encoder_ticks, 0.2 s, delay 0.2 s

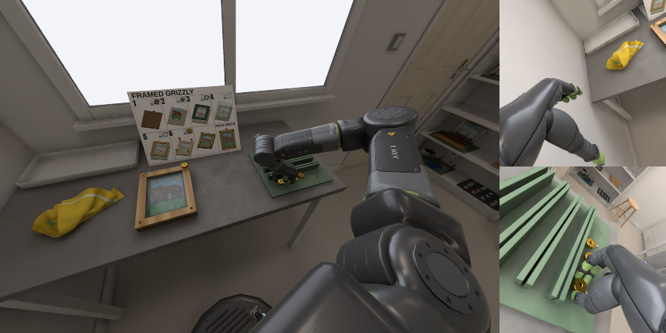R joints 106 67 -123 112 -111 99 -25, 373 -437 24, 0 1 -100, -31 -95 -1, 17, tips 15 30 125, 24 62 125, 6 62 125, -10 40 61, -21 40 55. L joints 59 120 -19 124 114 -74 21, 297 407 349, 0 0 -100, -100 0 0, 96, tips 15 12 123, 21 -106 124, 4 -106 125, -13 -107 122, -28 -104 102. Torso joints 232. Base. Head -36 41. Camera 107 -49 542, 55 -45 -71, -59 -81 6
3250,2807,645,3323,783,3180,1767,17,15,30,125,24,62,125,6,62,125,-10,40,61,-21,40,55,2715,3411,1827,3459,3343,1210,2290,96,15,12,123,21,-106,124,4,-106,125,-13,-107,122,-28,-104,102,232,0,0,2048,1637,2509

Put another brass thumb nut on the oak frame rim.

3277,2808,660,3355,796,3220,1757,2,16,46,121,23,55,123,6,54,122,-10,41,57,-21,41,52,2716,3411,1826,3459,3343,1210,2290,96,15,12,123,21,-106,124,4,-106,125,-13,-107,122,-28,-104,102,232,0,0,2048,1637,2509
